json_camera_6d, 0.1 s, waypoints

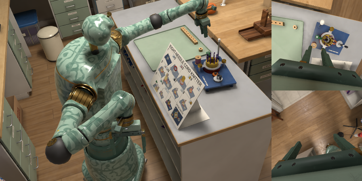R -26 239 1164, 11 95 31, -99 9 7, 110. L 410 -340 1743, 26 69 67, 24 63 -74, 32. Base. Camera 1241, -12 -73 -68
{"right": {"position": [-0.026, 0.239, 1.164], "rotation": [-0.034, 0.315, -0.949, -0.994, 0.089, 0.065], "gripper": 0.110}, "left": {"position": [0.410, -0.340, 1.743], "rotation": [0.934, -0.357, 0.002, 0.242, 0.630, -0.738], "gripper": 0.032}, "base": [0.000, 0.000, 0.000]}

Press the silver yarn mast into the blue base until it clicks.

{"done": true}
